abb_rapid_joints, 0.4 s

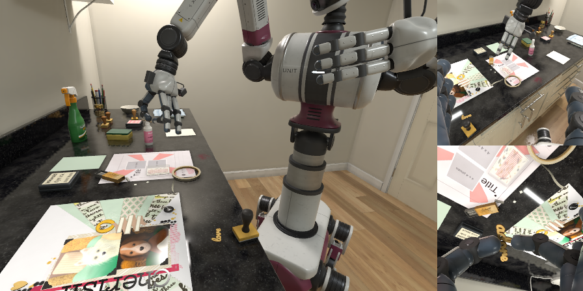R joints 155 -3 -24 122 -125 20 23, 498 -371 168, 37 -5 -93, 3 100 -4, 10, tips 0 -19 129, 23 82 143, 0 9 131, -23 82 143. L joints 148 49 35 121 27 -34 -14, 446 55 343, 7 -95 -29, -100 -7 -1, 126, tips 0 76 145, 23 -74 147, 0 -74 147, -23 -74 147. Torso joints 247. Camera 926 113 341, -80 -48 -36, -53 85 4
T_ROB_R: MoveAbsJ [155.1,-2.5,-23.8,121.5,-125.1,20.5,23.3], vmax, fine, tool0;
T_ROB_R: g_MoveTo 9.9;
T_ROB_R: Set_thumb [0.0,-19.1,129.1];
T_ROB_R: Set_index [23.0,82.5,143.3];
T_ROB_R: Set_middle [0.0,8.5,130.7];
T_ROB_R: Set_ring [-23.0,82.4,143.3];
T_ROB_L: MoveAbsJ [147.8,49.1,35.4,120.7,27.2,-34.2,-13.5], vmax, fine, tool0;
T_ROB_L: g_MoveTo 126.1;
T_ROB_L: Set_thumb [0.0,75.8,144.9];
T_ROB_L: Set_index [23.0,-74.1,146.5];
T_ROB_L: Set_middle [0.0,-74.1,146.5];
T_ROB_L: Set_ring [-23.0,-74.1,146.5];
Set_torso [247.4];

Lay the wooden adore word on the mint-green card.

T_ROB_R: MoveAbsJ [150.7,-2.7,-29.7,116.2,-121.9,22.6,35.9], vmax, fine, tool0;
T_ROB_R: g_MoveTo 0.0;
T_ROB_R: Set_thumb [0.0,-15.4,127.1];
T_ROB_R: Set_index [23.0,82.8,143.2];
T_ROB_R: Set_middle [0.0,2.8,127.7];
T_ROB_R: Set_ring [-23.0,82.8,143.2];
T_ROB_L: MoveAbsJ [147.8,49.1,35.4,120.7,27.2,-34.3,-13.4], vmax, fine, tool0;
